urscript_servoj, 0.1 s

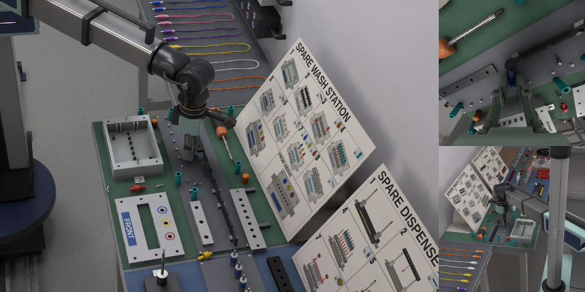R joints -46 84 154 154 0 -84 -20, 582 547 28, 0 0 -100, 91 -40 0, 14. Torso joints 699. Base. Camera 1760 216 1137, -71 25 -66, 25 96 9
servoj([-0.7991, 1.4624, 0.154, 0.154, 0.0008, -1.4645, -0.3557])
rq_move(217)
set_torso([0.699])
set_base([0.000, 0.000, 0.0000])

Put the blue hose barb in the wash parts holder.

servoj([-0.7976, 1.4562, 0.154, 0.154, 0.0008, -1.4581, -0.3572])
rq_move(233)
